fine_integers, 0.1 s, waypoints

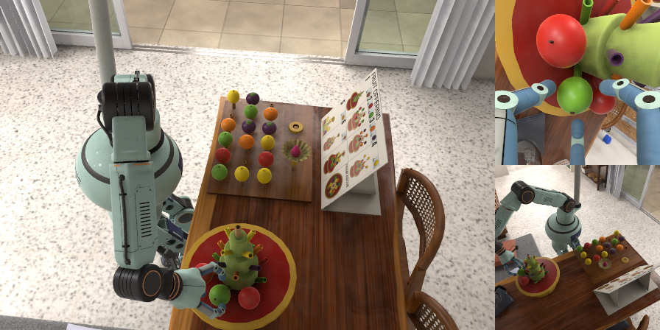R 47 -560 968, 59 8 -80, 75 -41 52, 62, tips 0 -38 147, 34 20 147, -34 20 146. Base. Camera -29 -1016 1997, 21 60 -77, 95 -32 1
4679,-56045,96761,22862,15200,8205,6164,0,-3836,14700,3356,1952,14678,-3398,1972,14611,0,0,0

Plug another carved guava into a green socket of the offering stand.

2158,-54136,99761,22849,15205,8227,6180,0,-3832,14705,3371,1902,14586,-3410,1992,14608,-40,45,-4
